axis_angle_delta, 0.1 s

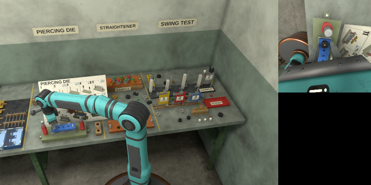R 376 486 99, 0 0 -100, 93 37 0, 38. Base. Camera -709 157 1300, 73 -13 -67, -15 -99 3

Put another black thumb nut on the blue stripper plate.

position: 0.0 0.0 0.4; rotation: -0.64 0.77 0.02 0.1
base: 0.0 0.0 0.0
